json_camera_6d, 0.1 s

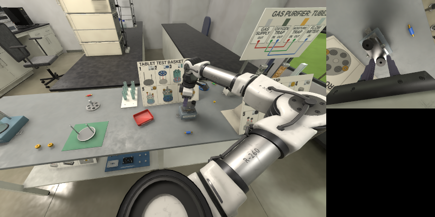R 133 -37 650, 0 69 72, -24 70 -67, 33. Base. Camera 557, 0 -70 -72
{"arm": {"position": [0.133, -0.037, 0.650], "rotation": [0.972, 0.169, -0.164, -0.235, 0.700, -0.675], "gripper": 0.033}, "base": [0.000, 0.000, 0.000]}

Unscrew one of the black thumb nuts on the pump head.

{"arm": {"position": [0.133, -0.038, 0.649], "rotation": [0.900, 0.314, -0.303, -0.436, 0.648, -0.624], "gripper": 0.000}, "base": [0.000, 0.000, 0.000]}
